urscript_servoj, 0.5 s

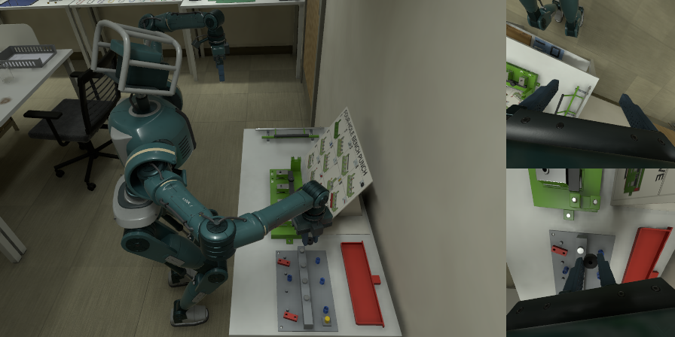R joints 98 64 -103 91 -87 84 -70, 480 -389 103, 0 0 -100, 99 11 0, 24. L joints 3 124 27 115 134 -99 36, 304 321 356, 0 0 -100, 0 100 0, 110. Torso joints 329. Base. Camera 217 -1004 1007, 11 73 -67, 98 -19 -4
servoj([1.7148, 1.1203, -1.8032, 1.5805, -1.5130, 1.4679, -1.2265]) # right
rq_move(199) # right
servoj([0.0607, 2.1635, 0.4659, 2.0068, 2.3365, -1.7223, 0.6243]) # left
rq_move(0) # left
set_torso([0.329])
set_base([0.000, 0.000, 0.0000])

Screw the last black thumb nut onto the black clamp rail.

servoj([1.7813, 1.0398, -1.8151, 1.6596, -1.4685, 1.4976, -1.7801]) # right
rq_move(219) # right
servoj([0.0610, 2.1681, 0.4698, 1.9977, 2.3419, -1.7285, 0.6206]) # left
set_torso([0.325])
set_base([0.000, 0.000, -0.0001])
